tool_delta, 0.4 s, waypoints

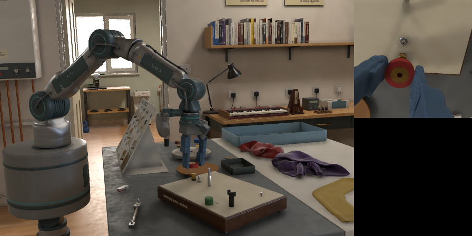R 25 353 1185, -8 100 -3, -90 -8 -42, 37. Base. Camera 460, 0 16 99, 100 3 0

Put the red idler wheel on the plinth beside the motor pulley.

R508492513500500500496 B500500500
